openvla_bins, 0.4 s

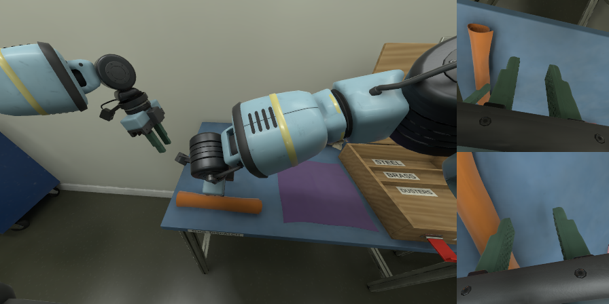R -26 89 474, 5 39 92, 8 -92 38, 44. L -199 -23 470, 26 74 62, 10 -66 74, 30. Base. Head 5 42. Camera 450, 0 -74 -67

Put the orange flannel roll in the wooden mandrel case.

127 138 118 125 128 128 109 128 128 128 128 128 128 70 128 128 128 128 128
